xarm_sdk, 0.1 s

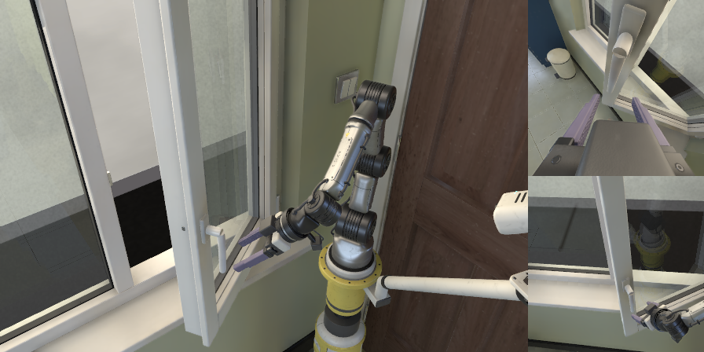R 337 73 1098, 60 -39 -70, -45 -89 11, 60. Camera 561 825 1908, -28 -75 -60, -94 35 0
arm.set_servo_cartesian([337.4, 72.6, 1097.9, 171.1, -45.0, -20.8])
arm.set_gripper_position(637)

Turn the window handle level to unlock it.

arm.set_servo_cartesian([358.4, 71.8, 1075.6, 172.6, -53.4, -25.9])
